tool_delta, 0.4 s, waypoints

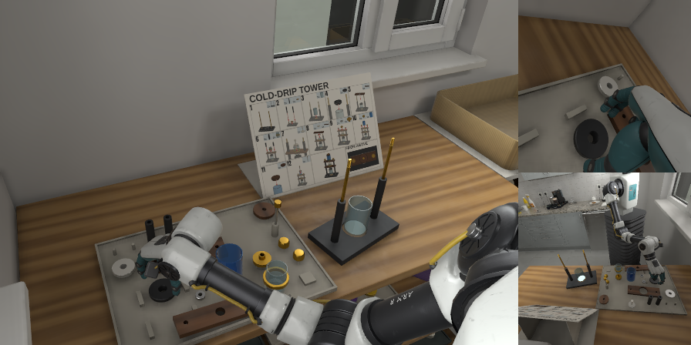R -185 774 641, 0 100 0, -82 0 57, 71, tips 15 4 125, 24 90 126, 6 90 125, -10 40 66, -22 39 60. Base. Camera 825, 2 60 80, 100 -4 0

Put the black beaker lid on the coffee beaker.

R499498524500500500499t500500500i500499500m500500500r500500499l500500500
